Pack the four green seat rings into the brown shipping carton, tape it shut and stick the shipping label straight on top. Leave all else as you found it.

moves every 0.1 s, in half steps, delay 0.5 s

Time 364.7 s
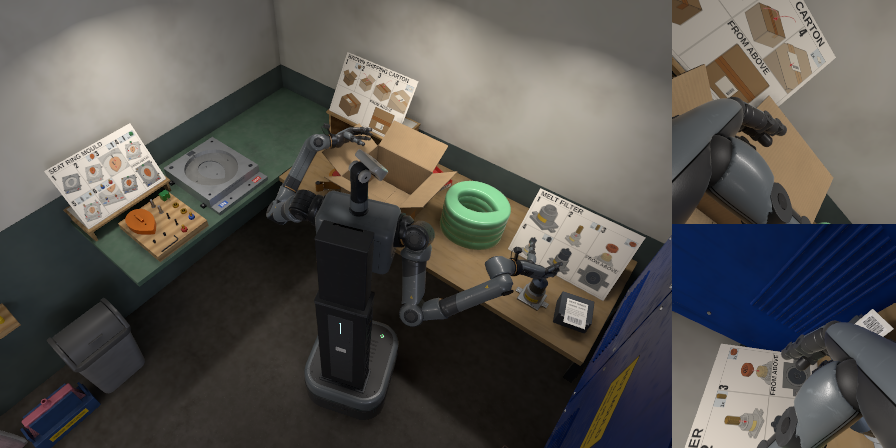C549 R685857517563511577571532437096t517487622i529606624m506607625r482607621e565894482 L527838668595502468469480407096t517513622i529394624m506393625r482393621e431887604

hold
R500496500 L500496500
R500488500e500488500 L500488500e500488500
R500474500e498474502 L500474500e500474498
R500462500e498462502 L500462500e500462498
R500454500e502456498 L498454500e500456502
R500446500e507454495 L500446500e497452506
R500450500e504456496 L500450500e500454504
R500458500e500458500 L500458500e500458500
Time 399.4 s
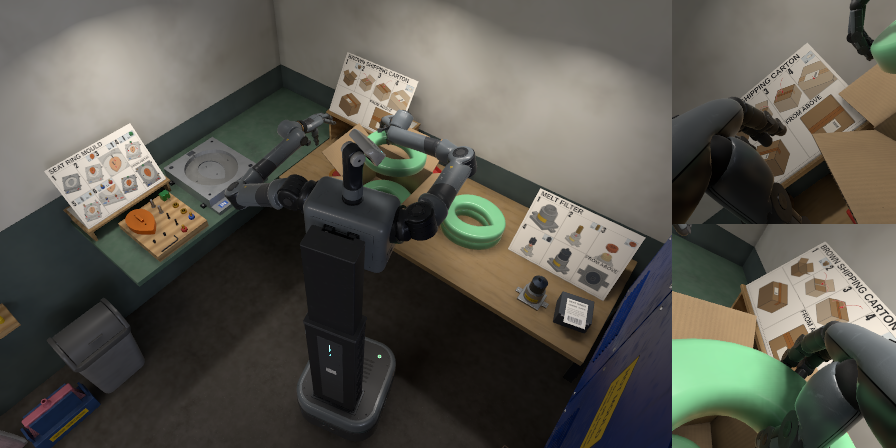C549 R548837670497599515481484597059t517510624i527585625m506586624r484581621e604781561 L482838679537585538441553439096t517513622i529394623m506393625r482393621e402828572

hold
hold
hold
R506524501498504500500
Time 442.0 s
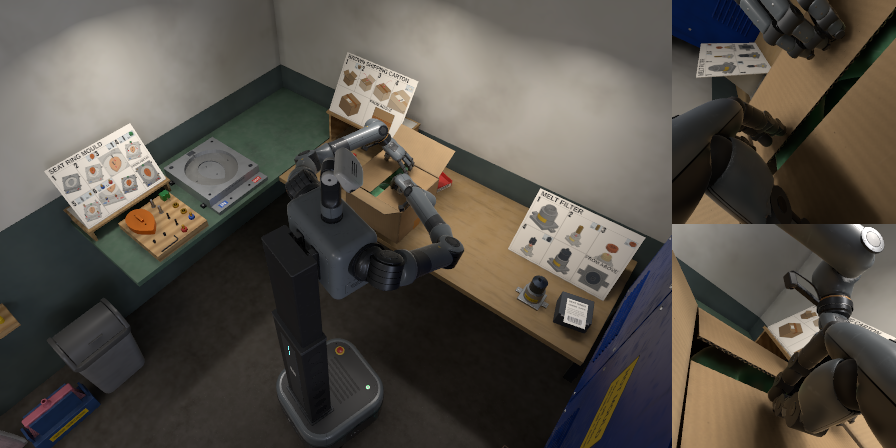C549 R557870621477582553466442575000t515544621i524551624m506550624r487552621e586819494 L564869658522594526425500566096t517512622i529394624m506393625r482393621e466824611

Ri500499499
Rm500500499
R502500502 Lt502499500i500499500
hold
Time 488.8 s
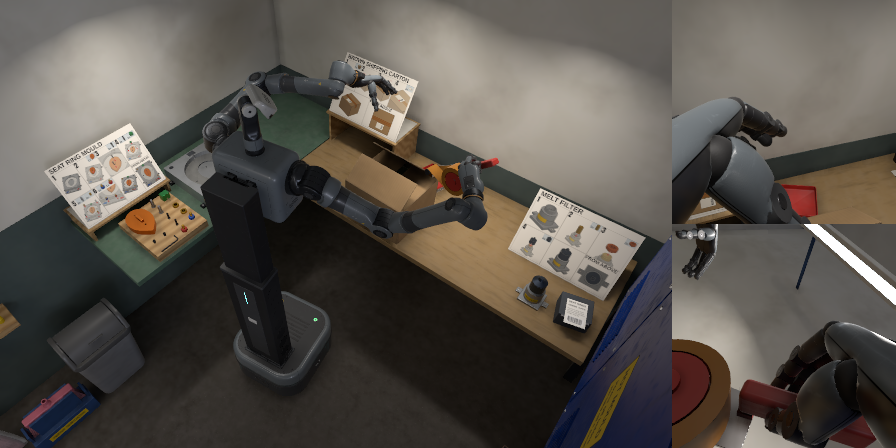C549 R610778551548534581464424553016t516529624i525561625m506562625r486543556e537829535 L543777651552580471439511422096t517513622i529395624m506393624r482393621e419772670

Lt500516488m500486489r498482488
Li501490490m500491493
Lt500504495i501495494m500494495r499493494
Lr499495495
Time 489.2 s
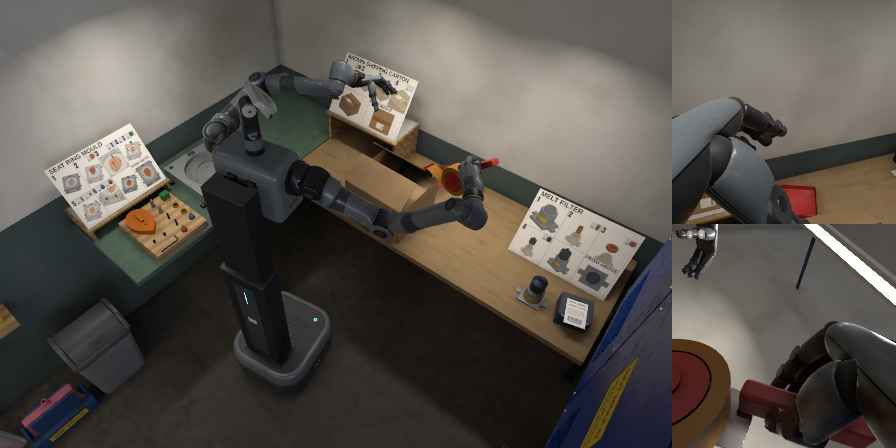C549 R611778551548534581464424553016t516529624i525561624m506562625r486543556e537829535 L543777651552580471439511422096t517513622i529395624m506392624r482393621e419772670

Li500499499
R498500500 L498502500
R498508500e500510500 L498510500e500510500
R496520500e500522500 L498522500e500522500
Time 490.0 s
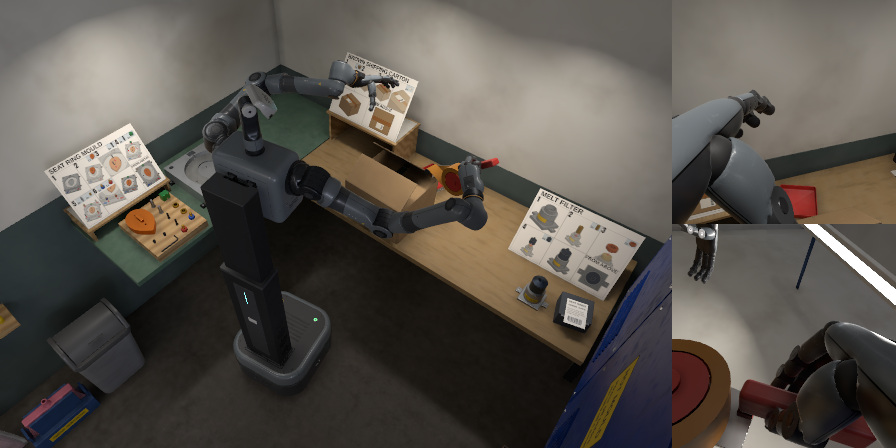C549 R611779551548534581464424553016t516529624i525561624m506562625r486543556e537829535 L543778651552580471439511422096t517536607i532370606m506369608r480369604e419772670

R498544500t508530488i499484494m500487494e500544500 L498546500e500544500
R496538500e500540500 L496540500e500542500
R496536500e500540500 L496540500e500540500
R496538500e500540500 L498540500e500540500
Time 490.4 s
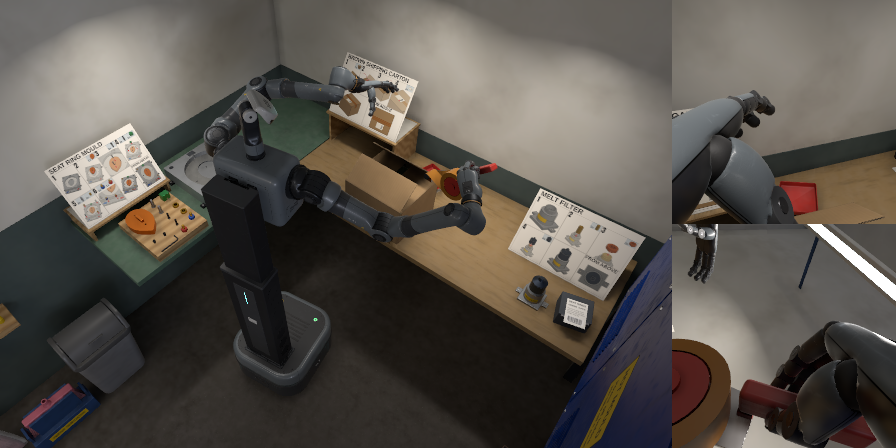C549 R611785551548534581464424553016t516529624i525560624m506562625r486543556e537835535 L543784651552580471439511422096t517536607i532370606m506369608r479369604e419779670

R498536500e500538500 L498538502e500540500
R498534500e502536500 L498536502e500538500
R498532500e502536500 L498536500e500538500
R498534500e502538500 L498536500e500538498
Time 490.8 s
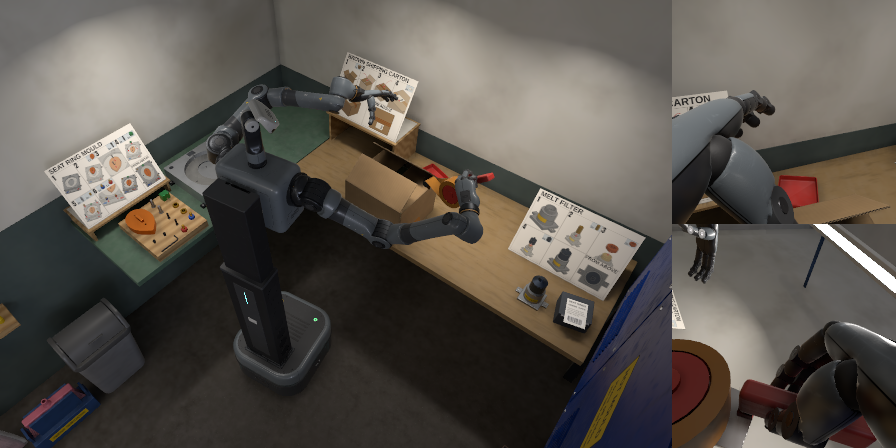C549 R611796551548534581464424553016t516529623i525561625m506562625r486543556e537845535 L543795651552580471439511422096t517536607i532370606m506369608r479369604e418789670

R498536500e502540500 L498538500e500540500
R498540500e500542500 L498542500e500542500
R498538500e500540500 L498540500e500540500
R498538500e500540500 L498540500e500540500
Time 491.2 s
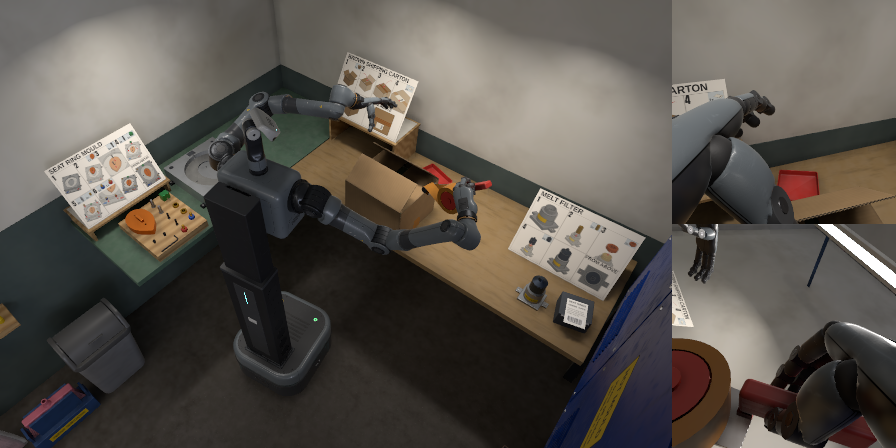C549 R610803551548534581464424553016t517529623i525561625m506562625r486543556e537854535 L543802651552580471439511422096t517536607i532370606m506369608r479369604e418797670

R496538500e500540500 L496540500e500540500
R496534500e500538500 L496536500e500538500
R498532500e502536500 L498534502e500538500
R498534500e502538500 L498538502e500538498
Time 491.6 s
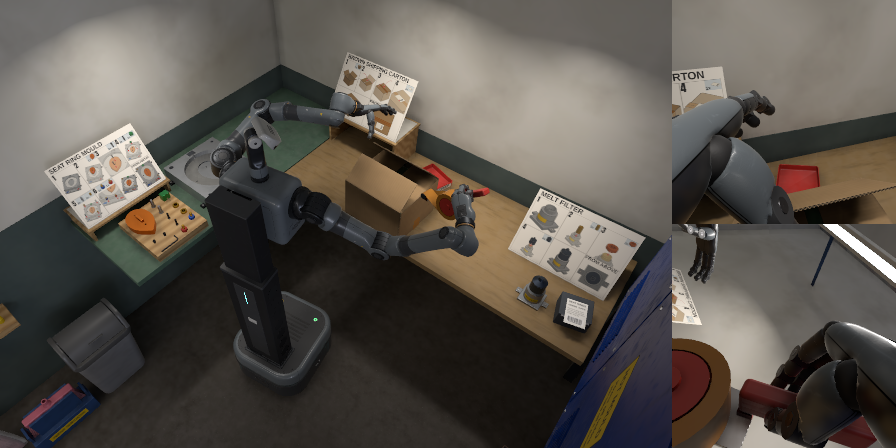C549 R611813551548534581464424553016t517529623i525561625m506562625r486543556e537862535 L543812651552580471439511422096t517536607i532370606m506369608r479369604e418806670

R498540500e500542500 L498542500e500542500
R498540500e500540500 L498540500e502542500
R498536500e500538500 L498536500e502538498
R496532500e502536500 L498534500e500536498
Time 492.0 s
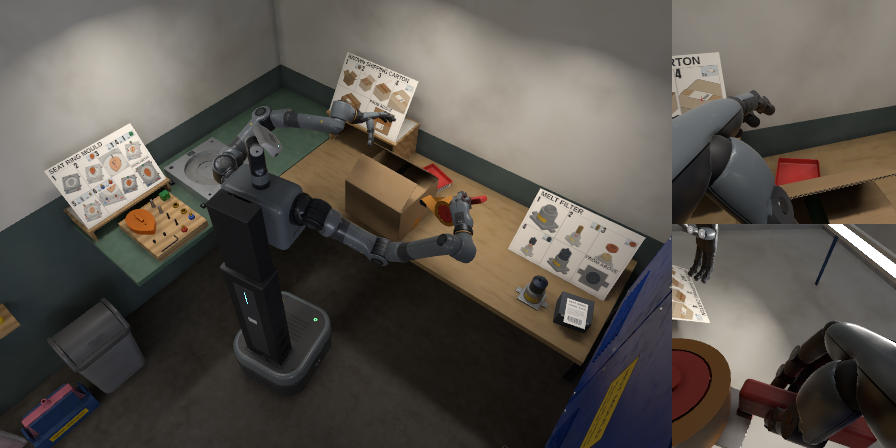C549 R610822551548534581464424553016t517529623i525561625m506562625r486543556e537871535 L543821651552580471439511422096t517536607i532370606m506369608r479369604e418815670

R496526500e504534498 L498530500e500534498
R498518500e504526498 L498520500e502526498
R498508500e502514500 L498510500e500514498
hold
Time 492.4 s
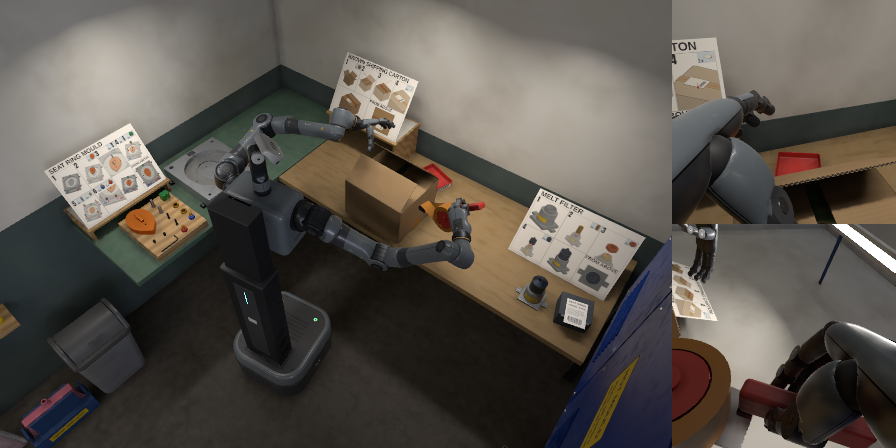C549 R611831551548534581464424553016t517529623i525561625m506562625r486543556e537880535 L543829651552580471439511422096t517536607i532370606m506369608r479369604e418824670

hold
hold
hold
L498500500
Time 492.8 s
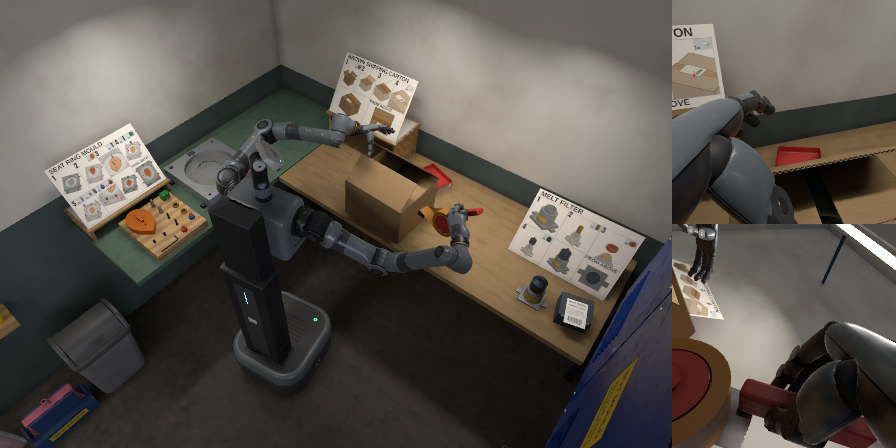C549 R611837551548534581464424554016t517529623i525561625m506562625r486543556e537887535 L543836651552580471439511422096t517536607i532370606m506369608r479369604e419831670

Le510520499
Le520554498
Le531574491
Le536580484
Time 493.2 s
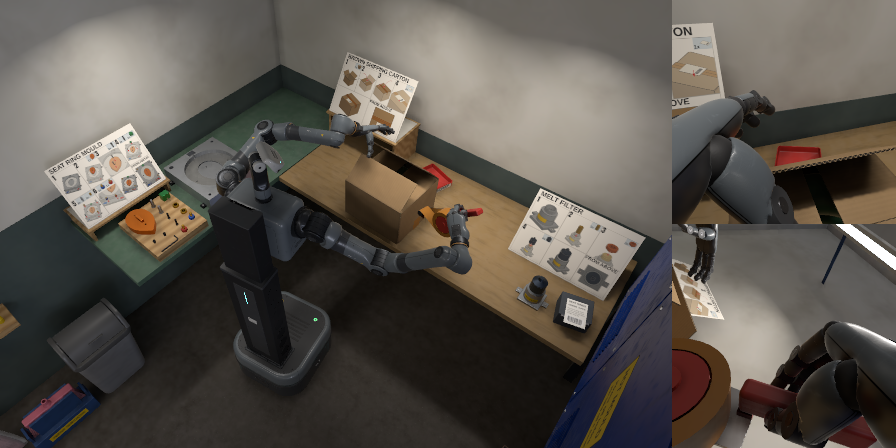C549 R610837551548534581464424553016t517529623i525561625m506562625r486543556e537888535 L543836651552580471439511422096t517536607i532370606m506369608r479369604e419831670

Le541578474
Le540574466
Le541566460
Le542558452
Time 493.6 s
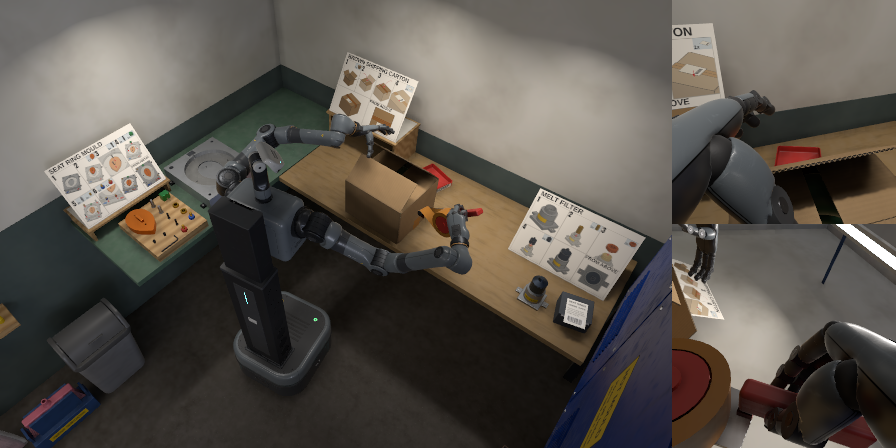C549 R610837551548534581464424553016t517529623i525561625m506562625r486543556e537888535 L543836651552580471439511422096t517536607i532370606m506369608r479369604e421836670

Le536552452
hold
hold
hold
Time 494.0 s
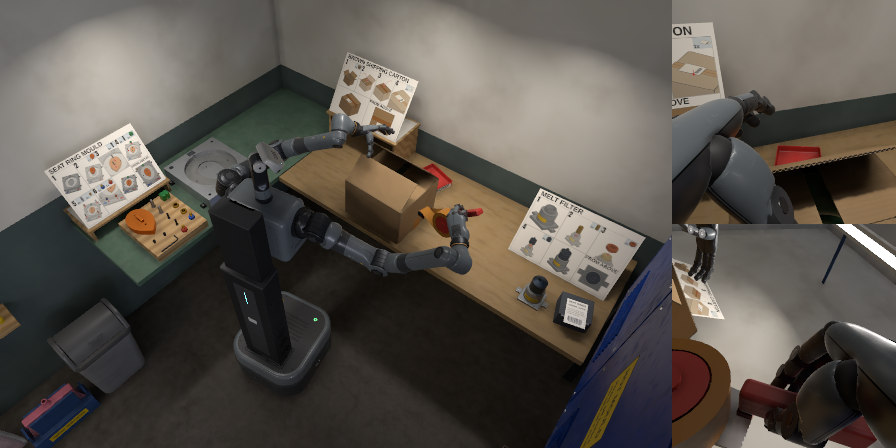C549 R610837551548534581464424554016t517529623i525561625m506562625r486543556e537888535 L543836651552580471439511422096t517536607i532370606m506369608r479369604e429853664

hold
R519538508513500510500 L503532506500502500500e485510512
R541580515526500517500 L507566511e469516527
R550598522532502522500 L505576511e462514534
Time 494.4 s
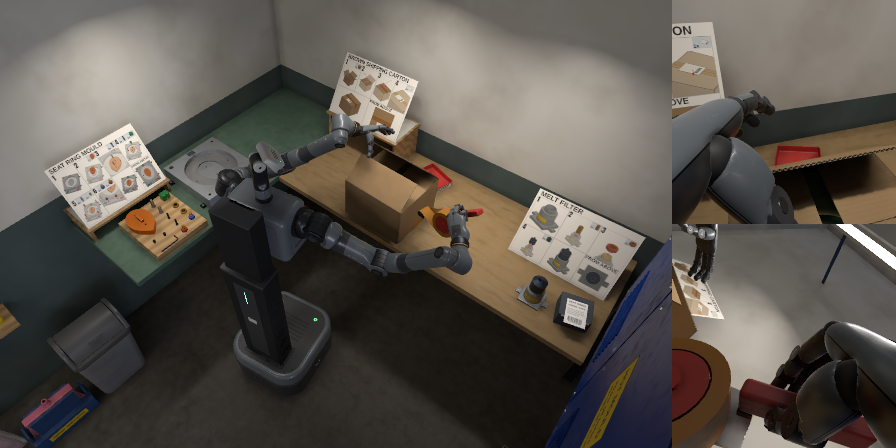C549 R611837551548534581464424553016t517529623i525561625m506562625r486543556e537888535 L543836651552580471439511422096t517536607i532370606m506369608r479369604e435863656

R548596522530502521500 L500570504e460508534
R542592519530500519500 L493562495e462504530
R534584518528500519500 L489556493e467498526
R524574519522498519500 L491558493e474508517
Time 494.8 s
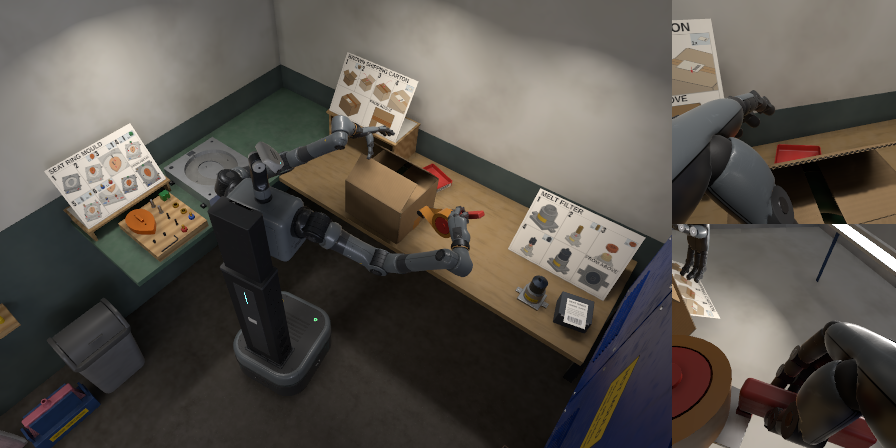C549 R613843552546531583467419549016t517529623i525561625m506562625r486543556e537889536 L543841652552580471438511422096t517536607i532370606m506369608r479369604e434864657

R516566522516496516500 L494560495
R511560523513496513500 L496552498t500501499
R505554523511496511500 L498544500t499501499r500502502
R495538524509496509500 L498542500
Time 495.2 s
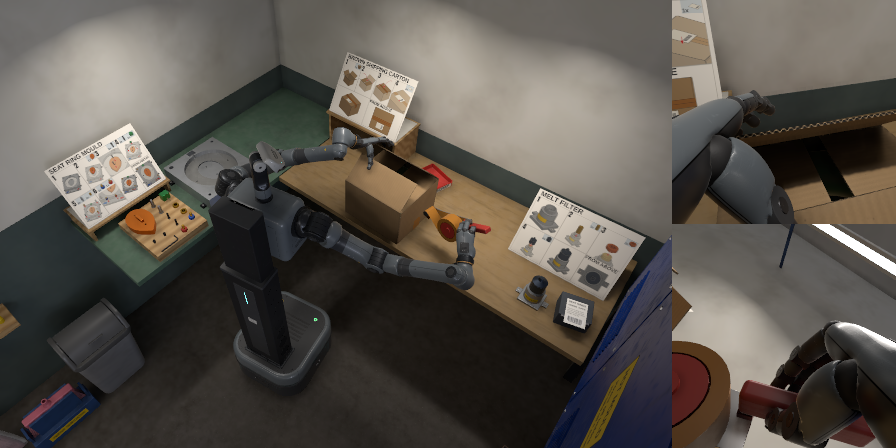C549 R623864557543518588480406529016t516529623i525560625m506562625r486543556e534895543 L543856652552580471438512422096t517536607i532370606m506369608r479369604e426866664

R485522526505498507500 L500542500t498501499r500503503
R488508519 L500532502
R495500507502500502500 Lt497501499r500504503
hold
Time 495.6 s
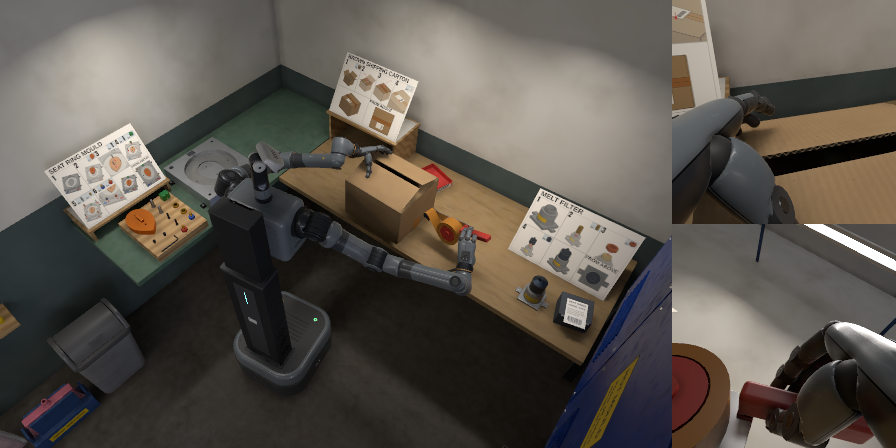C549 R627877561539513591489402518016t515529623i525560625m506562625r486543556e533896545 L542865651552580471438512422096t518536607i532370606m506369608r479367602e421869666

Lt495501499
R502498504504498502500t511530489m500486494 L502516502498500502500r501505503
R500494518514494504500 Lt495501499
R501492530521490506500 Lt494501499r501505504
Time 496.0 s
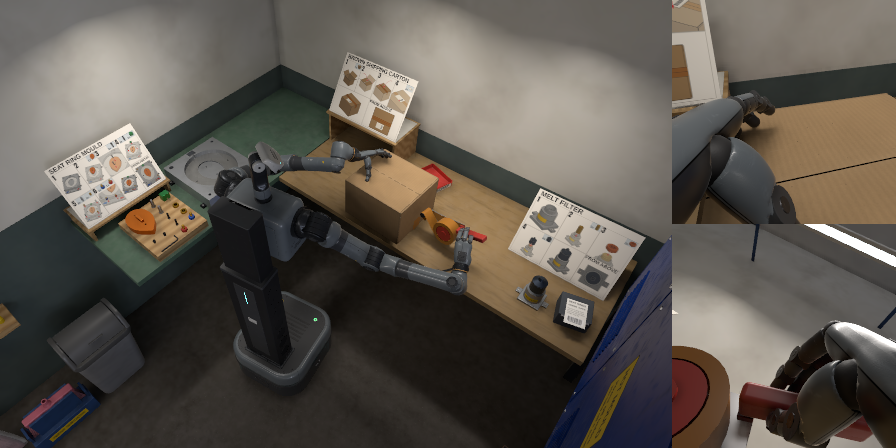C549 R624882565538511592493401515016t515529623i525560625m506563625r486543556e531900549 L542870651553580471438513422096t519537606i532370606m506369608r479367603e420872666

R499494524515492506500
Lt493501499r501506504
Lr501506504
R502500500 Lt493501498r501506505
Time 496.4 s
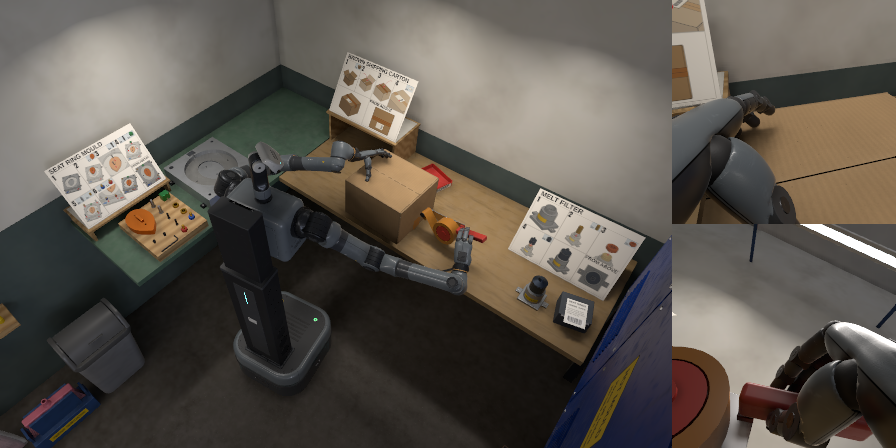C549 R624882566536509593493401512016t515529623i525560625m506563625r486543556e531900549 L542870651552580471438512422096t519537606i532370606m506369608r479368603e420872666

Lt493501498r501507505
Lt492501498
hold
Lr501508505
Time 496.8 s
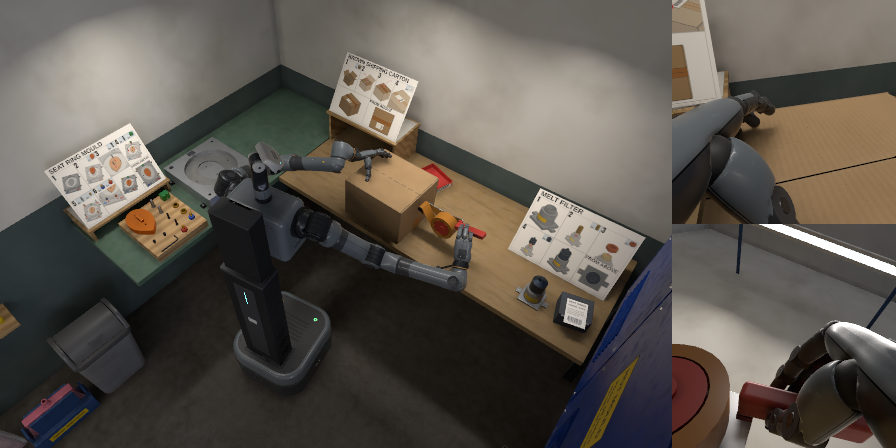C549 R624881570532502595495400504016t516528623i525560625m506562625r486543556e531899551 L542870651552580471438512422096t519537606i532370606m506369608r479368603e420872666

hold
R502500504
Lt492500499r501508506
hold
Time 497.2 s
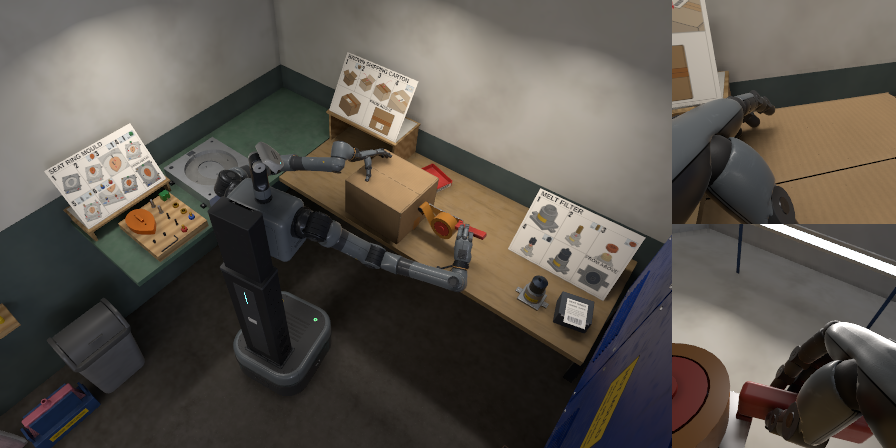C549 R624881569532502595495400504016t516528623i525560625m506562625r486543556e531899551 L542870651552580472439512422096t518537606i532370606m506369608r479368603e420872666

Lr501509506
hold
R493498507
R484498516t511530489m500485493 Lr501510506
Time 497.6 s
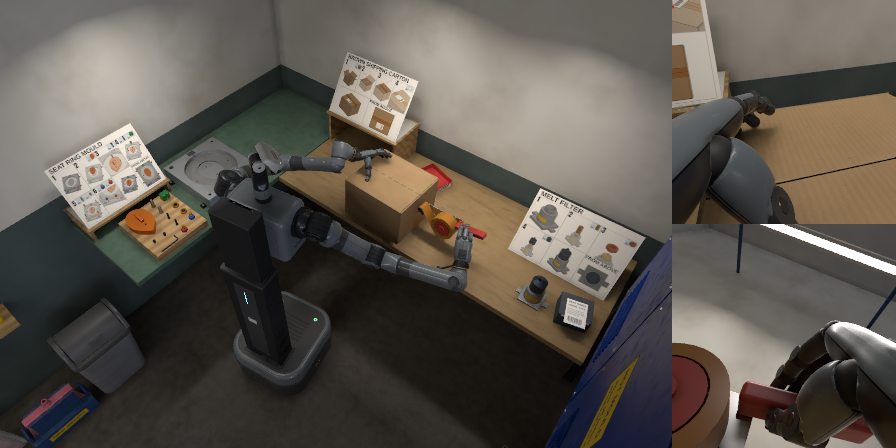C549 R624881570532502595495400504016t516528623i525560625m506562625r486543556e531899551 L542870651552580472439512422096t518537606i532370606m506369608r479368603e420872666

R484498520 Lt492500499
R490500513
Lt491500498r501510506
hold
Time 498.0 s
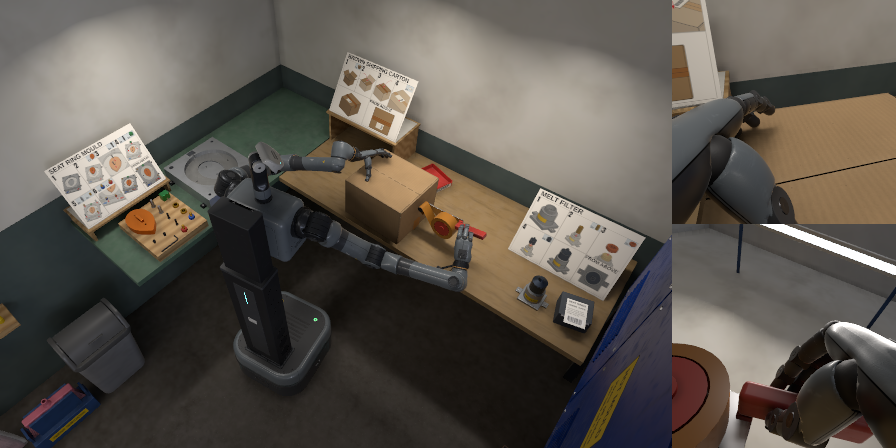C549 R624881570532502595495400504016t516528623i525560625m506562625r486543556e531899551 L542870651552580472439512422096t517537606i532370606m506369608r479368603e420872666

Lr501511506
R497490506502500500500
R497476510502504496500
R495466511502506496500 Lr501511507
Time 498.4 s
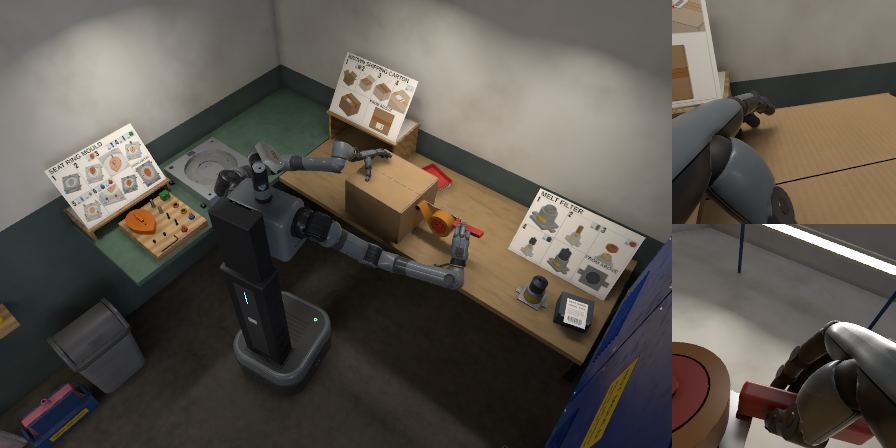C549 R622881572533502595495400504016t516528623i525560625m506562625r486543556e529902554 L542870651552580472439512422096t517537606i532370606m506369608r479368603e420872666

R494462513
R494460515
R494458513t513531488i499487494m500485492 Lt492500499
R495458511
R497458508t516531488i499487495m500483492
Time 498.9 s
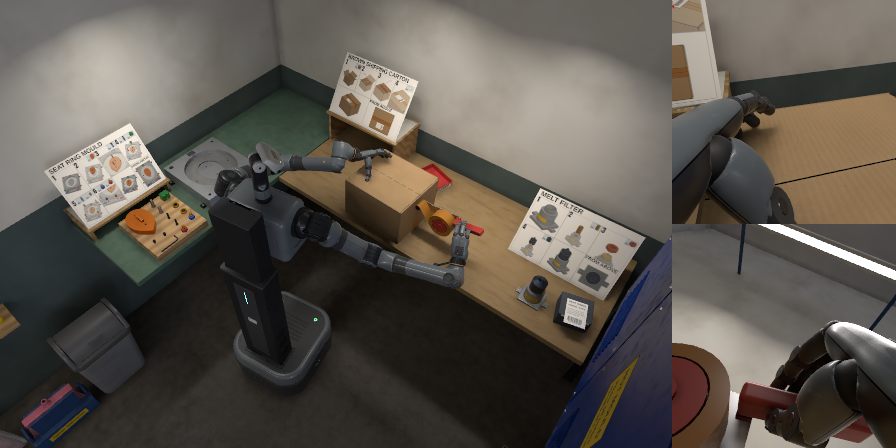C549 R622878572535501594493400503016t515528623i525559624m506562625r486543556e528902555 L542870651552581472439512422096t517537606i532370606m506369608r479369603e420872666

R497456508502500498500 Lr501511507
R497454508498500496500
R495452507493500493500 Lt493500499r501512508
R495452507491500491500
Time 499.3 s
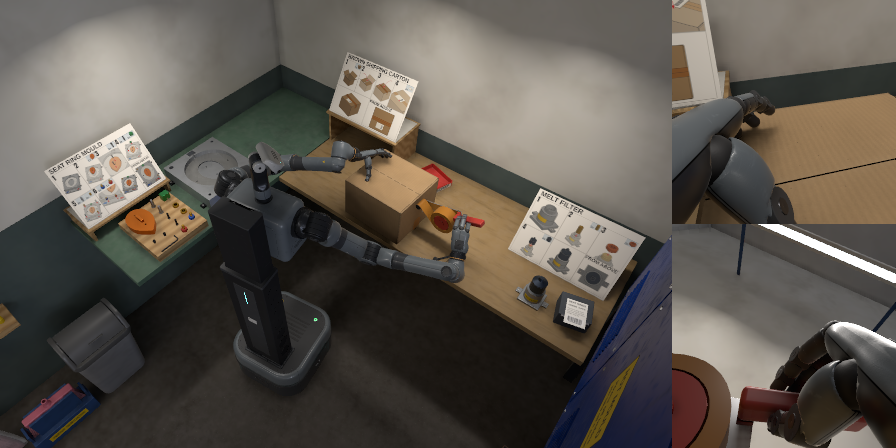C549 R621870574535501594492400504016t513528623i525558624m506563626r486543556e528902558 L542870651552581472439512422096t517537606i532370606m506369608r479369603e420872666

R495452507491498489500
R495450507491498489500t517532488i499488495m500483491
R495448507487500487500
R497444506484502480500t509531488i499485494m500488493
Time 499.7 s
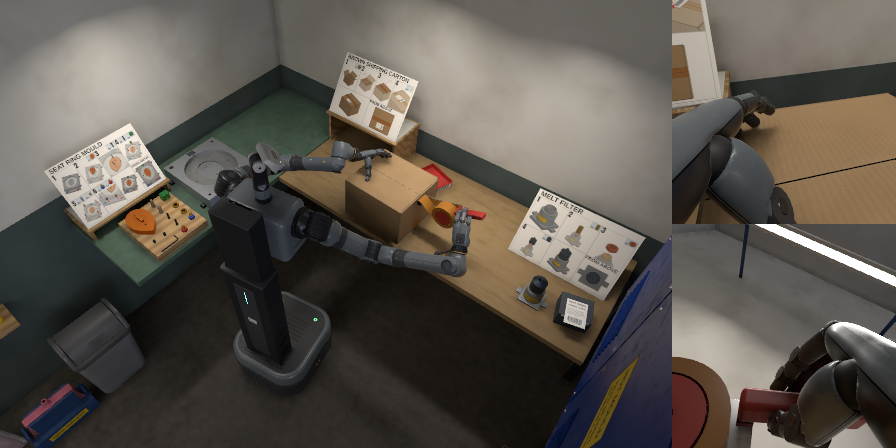C549 R621862574535501593490401505017t513528623i524558624m506563626r486543556e529901559 L542870651552581472439512422096t517537606i532370606m506369608r479369603e420872666

R497442506481500476500
R496442504477500475500t503531488m500490495 L500518500
R496442504477502475500
R496440504477502475500t503530489 Lr501512507
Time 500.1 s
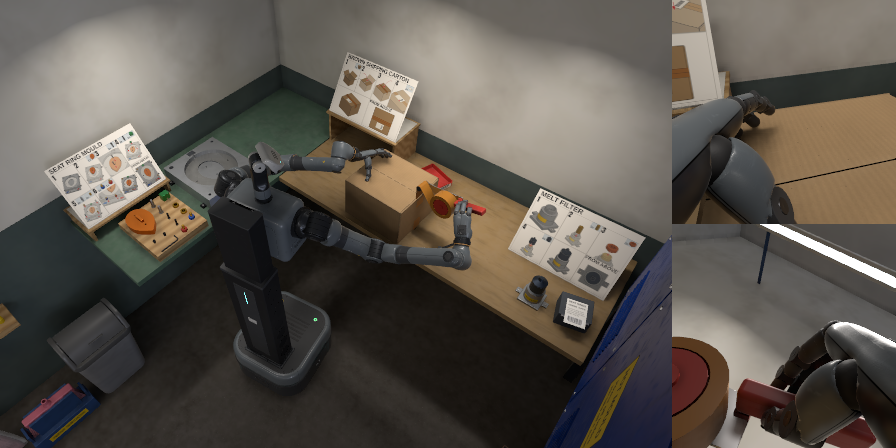C549 R620851575535507593479403515016t522528624i525560625m506559624r486543556e533897557 L542870651552580472439512422096t517537606i532370606m506369608r479369604e420872666

R493442507477500475500
R489450511477500475500t503530489
R486460517477500473500
R481468522477500473500t502530489 L500518502
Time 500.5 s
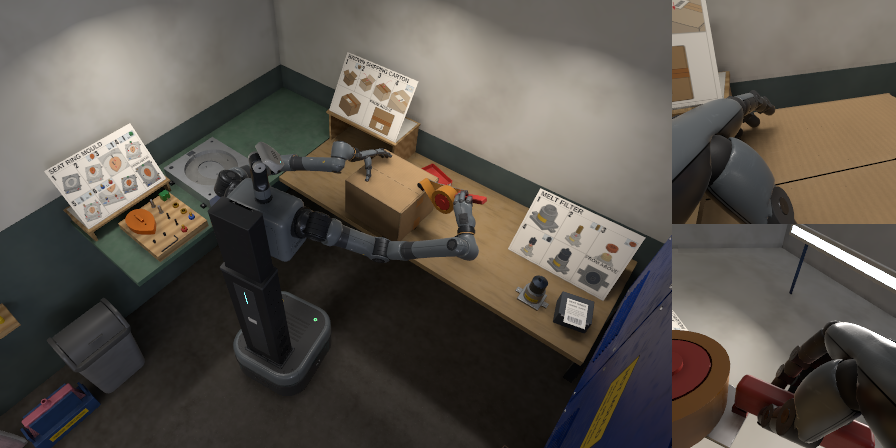C549 R619839576538516591462413531016t523528624i525561625m506559624r486543556e538890552 L542870651552580472439512422096t517537606i532370606m506369608r479369604e420872666

R479470524477500475500
R477472522477500475500
R477472522477500473500t501530489
R477472522477500473500e505478476
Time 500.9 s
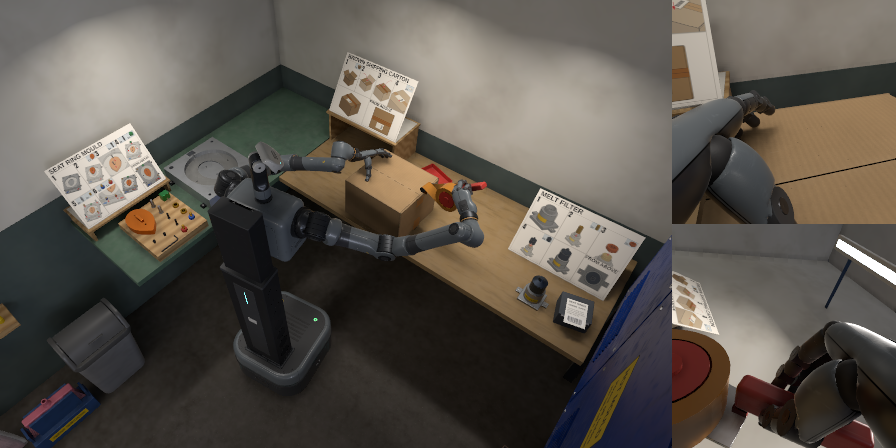C549 R617828577542525587446429546016t522528624i525561625m506560624r486543556e543880547 L542870651552580472439512422096t517537606i532370606m506369608r479369604e420872666

R477474524477500473500e503478470
R475474523477500473500 Lr501512506
R471484529477500475500t500530489
R460502538475500473500
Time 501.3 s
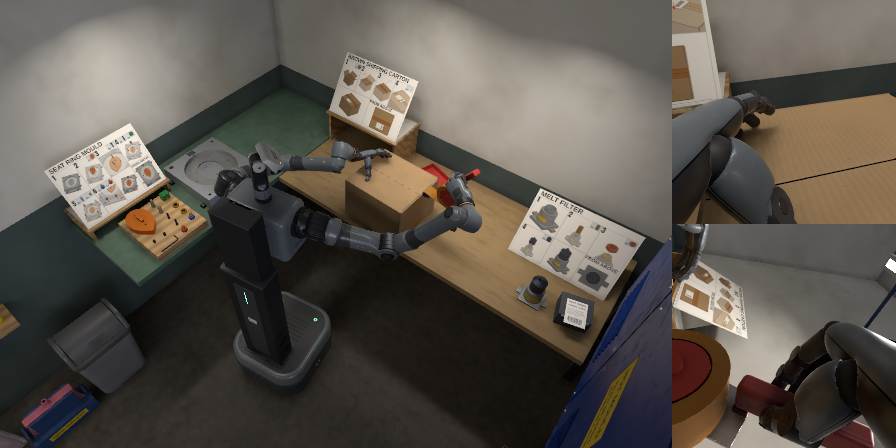C549 R613822581548532582434451557016t522528624i525561625m506560624r486543556e545875544 L542870651552580472439513422096t517537606i532370606m506369608r479369604e420872666

R453516545475500473500
R450520547477500473500 Lr501512507
R450518547479498475500t499530489
R452516547482498482500
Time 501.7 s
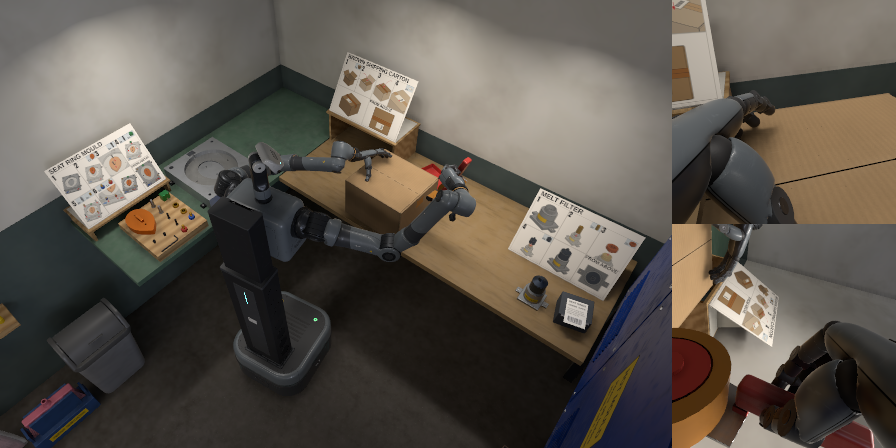C549 R609818585554535576427473563016t521528624i525561625m506560624r486543556e546870540 L542870651552580472439513422096t517537606i532370606m506369608r479369604e420872666

R452510547489500489500
R455504545494500495500t498530488 Lt493499499r501511507
R455498545
R455498545
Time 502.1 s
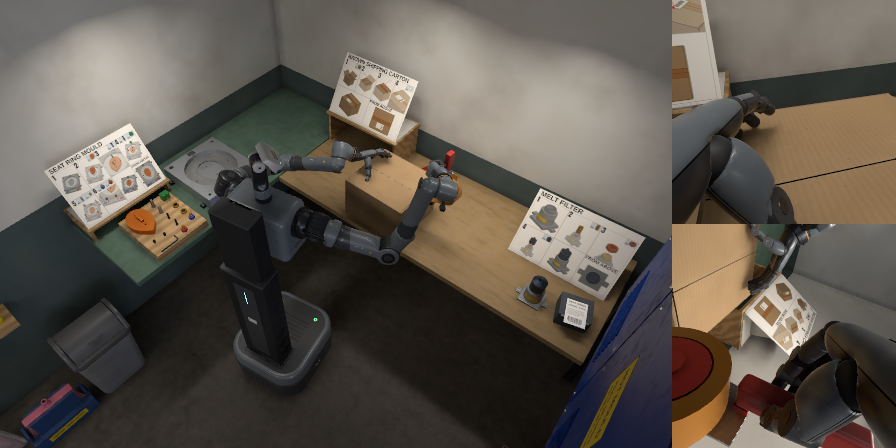C549 R598821595562537569425504566016t521528624i525561625m506560624r486543556e545873538 L542870651552580472439513422096t517537606i532370606m506369608r480370604e420872666

R457498543
R461500540
R466500536
R468498533
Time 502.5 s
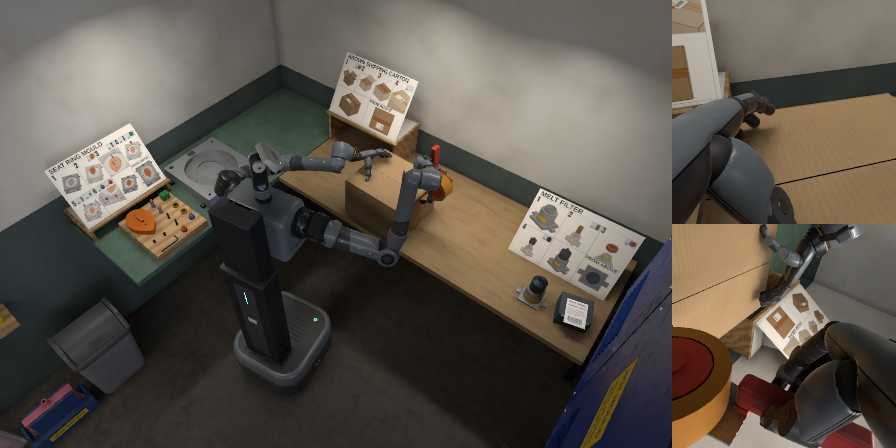C549 R588823604565538566426514565016t521528624i525561625m506560624r486543556e544876538 L542870651552580472439513422096t517537606i532370606m506369608r480370604e420872666

R470498531
R472500531t504529489i499486494m500484493
R472500531 Lr501511507
R472500531
